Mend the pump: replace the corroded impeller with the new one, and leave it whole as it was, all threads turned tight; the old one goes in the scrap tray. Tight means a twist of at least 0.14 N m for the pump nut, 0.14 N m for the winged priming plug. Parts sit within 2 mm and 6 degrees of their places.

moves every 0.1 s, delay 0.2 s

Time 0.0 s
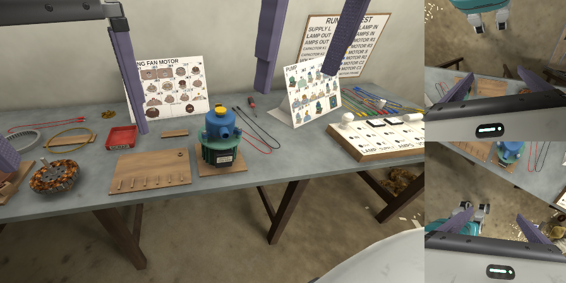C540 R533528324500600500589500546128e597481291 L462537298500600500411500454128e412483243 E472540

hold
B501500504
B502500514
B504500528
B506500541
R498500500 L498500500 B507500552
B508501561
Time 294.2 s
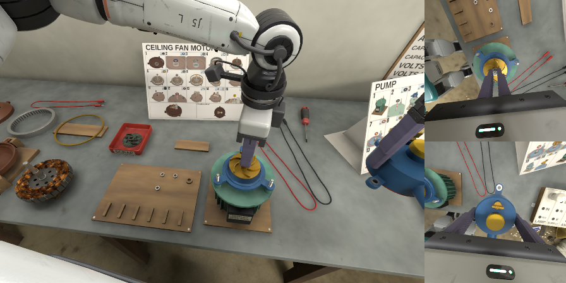C547 R594576307500600500599500488108e628525242 L520591321500600500547500588012e447506317 E515548

L499499500500557500500
L499499500500557500500
L499499500500556499500
L499499500500556499500
L499499500500557500500
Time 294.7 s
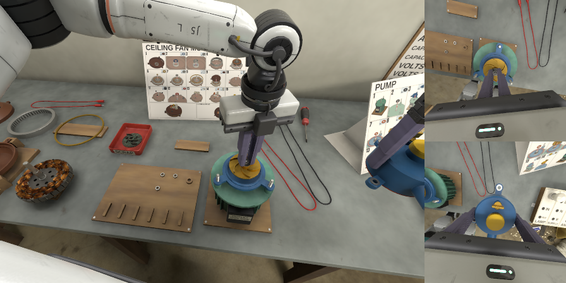C547 R594576307500600500599500488108e628526242 L520591321500600500600500499012e446512319 E515548

L499499500501557500500e499504501
L499499500501557500500
L499499500500556500500
R499495500 L499499500500556500500
L499499500500557500500
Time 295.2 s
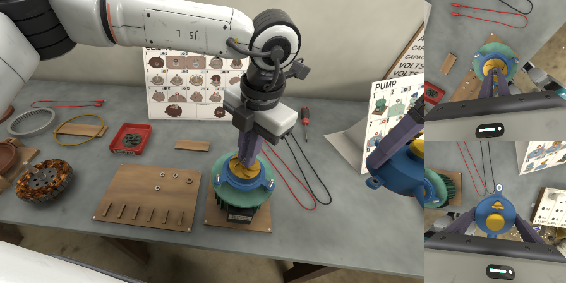C547 R594576307500600500599500488108e628525242 L520591321500600500545500411012e445516321 E515548

L499499500500557500500
L499499500500556500500
L499499500500556500500
L499499499501557500500e500501500
L499499499501557500500
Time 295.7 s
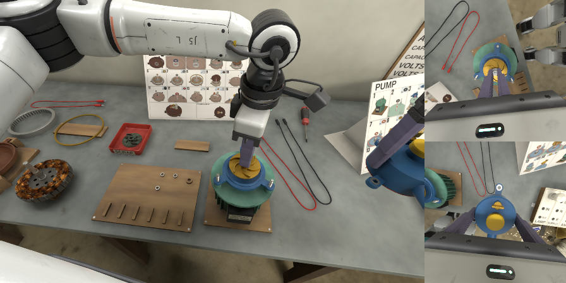C547 R594576307500600500599500488108e628525242 L520591321500600500433500425012e445521322 E515548

L499499499500557500500
L499499499500557500500
L499499499500556500500
L499499499500556500500
L499499499500553500500
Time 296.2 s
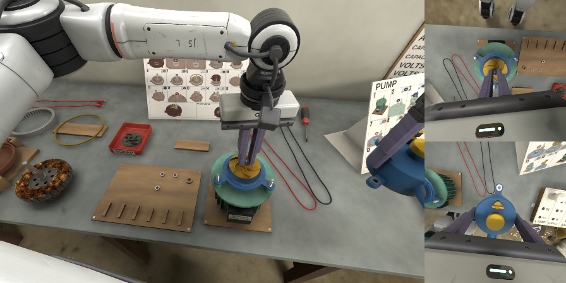C547 R594576307500600500599500488108e628525242 L520591321501600500403500525012e445523322 E515548

L499499499500533500500
hold
hold
hold
L499499499501500500510
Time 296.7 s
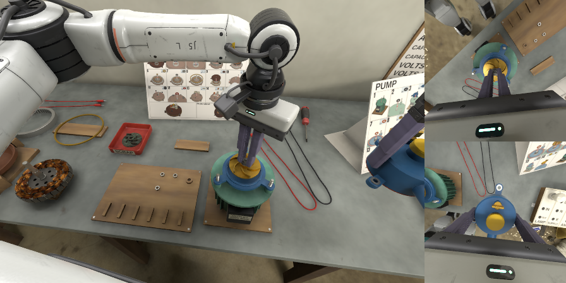C547 R594576307500600500599500488108e628525242 L520591321501600500420501560012e445525322 E515548

L499499499501500500506
hold
hold
L499500500500487500500
L500500500499464500500e501493499
L500499500499449500500
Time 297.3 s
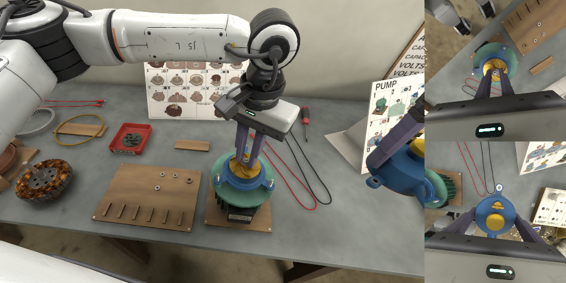C547 R594576307500600500599500488108e628525242 L520590321500600501419500558018e445524322 E515548

L500499499500444500500
L499500499500443500500
L499500499500443500500
L499499500500443500500
L500499500500444500500
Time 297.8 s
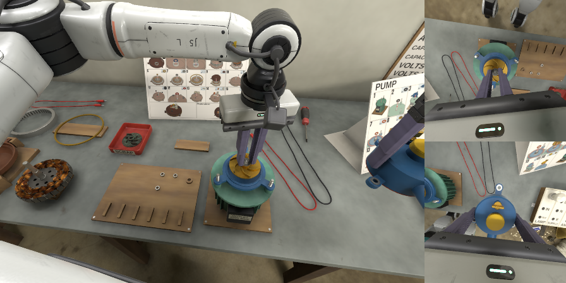C547 R594576307500600500599500488108e628525242 L520591321500600500407500464018e445521322 E515548

L500500500500444499500
L499500499500443499500
L499499499500443500500e500490498
L500499500500444500500
L500499500500444500500
